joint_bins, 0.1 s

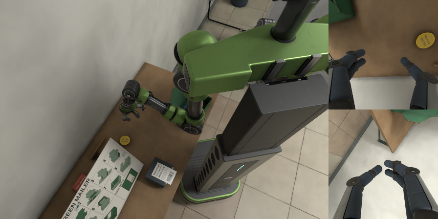R joints 12 10 110 16 -103 -104, 549 -174 1026, 15 78 -61, -34 62 71, 4, tips 0 -11 145, 12 11 147, -12 10 146. L joints 61 -12 132 -21 -104 -128, 214 475 962, 15 -20 -97, -49 83 -25, 79, tips 0 49 145, 12 -48 146, -12 -48 146. Torso joints 693. Base. Camera -374 395 2043, 48 -7 -88, -17 -99 -1

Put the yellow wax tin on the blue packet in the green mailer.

128 128 128 128 128 128 8 128 128 128 128 128 128 128 128 128 129 128 127 128 128 129 161 128 128 128 128 128 128 128 128 128 128 128 128 128
